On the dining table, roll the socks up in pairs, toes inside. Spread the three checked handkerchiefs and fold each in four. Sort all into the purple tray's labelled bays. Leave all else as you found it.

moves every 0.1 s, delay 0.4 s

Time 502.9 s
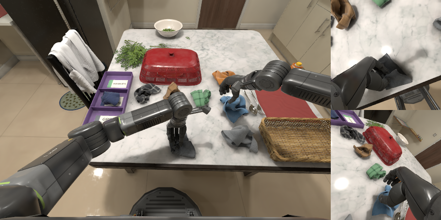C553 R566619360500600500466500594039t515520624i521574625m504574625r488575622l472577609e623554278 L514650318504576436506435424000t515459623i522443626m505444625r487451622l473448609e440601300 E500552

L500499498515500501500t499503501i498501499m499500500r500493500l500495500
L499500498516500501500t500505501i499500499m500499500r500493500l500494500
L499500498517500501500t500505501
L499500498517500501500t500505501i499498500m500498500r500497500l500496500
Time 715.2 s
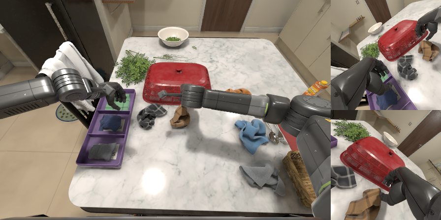C553 R519630363501599514509486599028t515525624i521568625m504569625r487569622l472570610e591577303 L452615346516599496474500404026t515473624i521432625m504432625r488432622l472431609e373557280 E500552

hold
L502498499
R502499499
hold
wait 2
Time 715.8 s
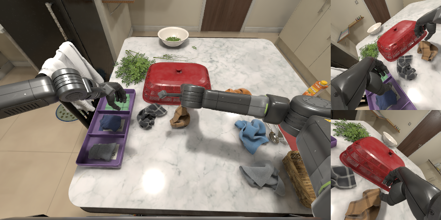C553 R519630363501599514509486599028t515525624i521568625m504569625r487569622l472570610e591577303 L452615346517599495473500404026t515473624i521432625m504432625r488432622l472431609e373557280 E500552

R499508499500501500500e497501501
R499516499500502500500
R499520500500502500500
R500518500501502500500
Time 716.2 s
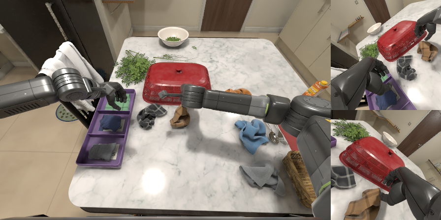C553 R520630363501599514509486599028t515525624i521568625m504569625r487569622l472570610e591577303 L452615346517599495473500404026t515473624i521432625m504432625r488432622l472431609e373557280 E500552

R500513500501502500500
R500509499500502500500t500502500i500498500m500497500r500498500l500498500
Rt500505500m500499500r500494500l500495500
Rt500502500m500498500r500498500l500497500
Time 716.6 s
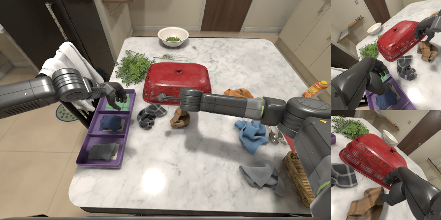C553 R519637363502599514511486598028t515525624i521568625m504569625r487569622l472570610e589580303 L452615346517599495473500404026t515473624i521432625m504432625r488432622l472431609e373557280 E500552

R501499500499501501500t500503500i500499500r500495500l500496500
Rt501511497i500494499m500496499r500496500l500496500
Rt500504500i500496500m500495500r500497500l501498500
Rt500504499i500498500m500498500r500498500l501498500
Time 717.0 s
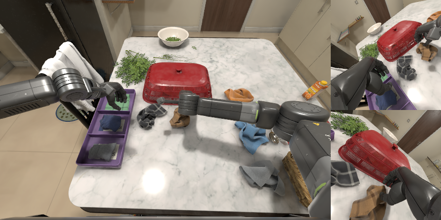C553 R519640363502599514513486598024t515527624i521566625m504567625r487567622l472568610e587582303 L452615346517599495473500404026t515473624i521432625m504432625r488432622l472431609e373557280 E500552

R500499499499500500500t501513496i500493498m500496499r500497500l500497500
Rt503526489i499486495m500493497r500496500l500496500
R501499500t503525489i499486495m500492497
Rm500494498r500498500l500498500
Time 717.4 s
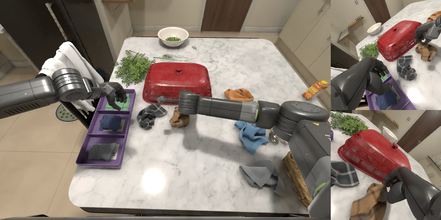C553 R519640363501599513514487598012t516535623i521562625m504563625r487562622l472564610e587582303 L452615346517599495473500404026t515473624i521432625m504432625r488432622l472431609e373557280 E500552

R501499499499500500500t503519491i500487495m500494498r500498500l500498500
R501499499t503519490i500486495r500498500
Rt503520490i499485495m501493498r500498500l500498500
Rr500498500
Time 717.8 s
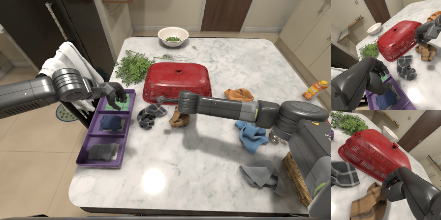C553 R519641363501599512514488598000t516544621i521558624m504559624r487558622l472560610e587582303 L452615346517599495473500404026t515473624i521432625m504432625r488432622l472431609e373557280 E500552

Ri498484494m501495498r500498500l500498500
Rt503520490m500494498r500498500l500498500
Ri500483494
Rr500499500
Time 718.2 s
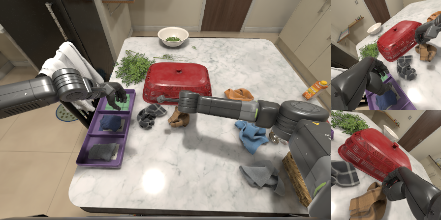C553 R519641363502599511514489598000t516546620i522558625m504556623r487556622l472558610e587581303 L452615346517599495473500404026t515473624i521432625m504432625r488432622l472431609e373557280 E500552

Rt503521489m501494497r500499500l500498500
Ri497482493r500498500
Rt504519490m500497499
hold
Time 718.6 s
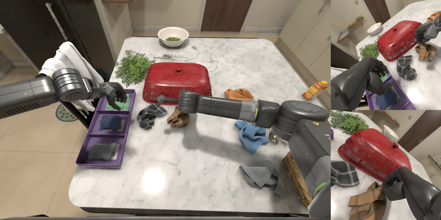C553 R519641363502599511514489598000t516547621i523558625m504553623r487553622l472555610e587581303 L452615346517599495473500404026t515473624i521432625m504432625r488432622l472431609e373557280 E500552

Ri498481492
Rt505519490m501496498r500499500l500499500
R501497499
R501490498501498500500
